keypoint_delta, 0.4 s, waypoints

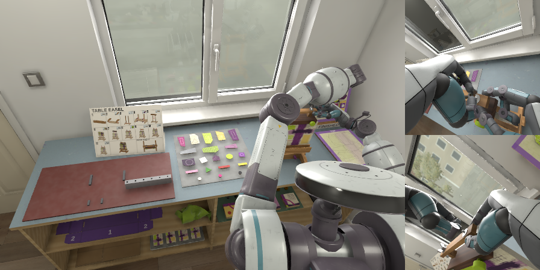R 610 750 1046, -100 4 4, 4 -3 100, 8, tips 22 37 152, 24 77 154, 9 55 79. L 586 721 1043, -3 100 -3, 75 0 -66, 3, tips 24 -40 134, 27 -71 135, 9 -56 79. Base. Camera 1112, 1 67 75, 100 -2 0

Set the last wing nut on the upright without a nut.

R500500500501501508500501492t504531489i506469487m500500500 L500502499498500504505500498t501498498i501502499m500501504 B500500500
